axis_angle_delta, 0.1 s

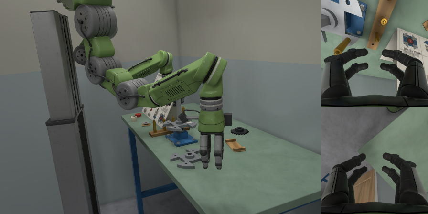R 382 -540 150, 0 0 -100, 41 91 0, 38, tips 18 -27 146, 18 27 147, -18 27 147, -18 -27 147. L 405 133 148, 18 10 -98, -48 88 0, 28, tips 18 22 130, 18 -22 130, -18 -22 130, -18 22 130. Base. Camera 168 -1189 485, 12 96 -25, 99 -14 -8

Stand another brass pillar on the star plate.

right position: 0.0 0.0 0.0; gripper: 3.8; thumb: 0.0 0.0 0.0; index: 0.0 0.0 0.0; middle: 0.0 0.0 0.0; ring: 0.0 0.0 0.0
left position: -0.2 1.2 -0.9; rotation: 0.00 0.00 1.00 19.5; gripper: 2.8; thumb: 0.0 0.0 0.0; index: 0.0 -0.1 0.0; middle: 0.0 -0.1 0.0; ring: 0.0 0.0 0.0
base: 0.0 0.0 0.0
